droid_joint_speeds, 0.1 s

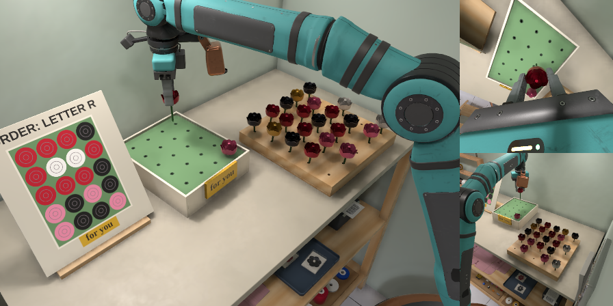R joints -20 22 67 0 92 146, 822 277 1007, 0 -1 -100, 81 -58 0, 40. Camera 71 706 1515, 60 -50 -63, -63 -77 1

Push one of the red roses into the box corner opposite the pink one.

[-0.18, 0.35, -0.49, 0.00, 0.14, 0.18, 0.67]
